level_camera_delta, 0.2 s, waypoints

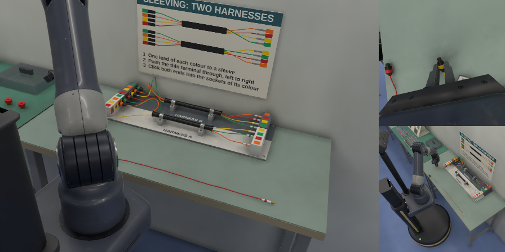R -339 655 1019, -1 100 0, -22 0 97, 15. Base. Camera 691, 3 55 83, 100 -6 0

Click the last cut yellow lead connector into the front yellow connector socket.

R508469499502493499486 B500500500
